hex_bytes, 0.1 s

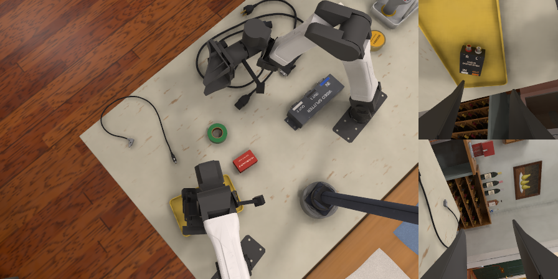R -52 917 409, -85 -4 -53, 3 -100 3, 60. L -45 972 73, -36 93 -4, 5 -3 -100, 58. Camera 1070, -5 96 27, 100 5 0

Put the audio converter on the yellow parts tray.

done
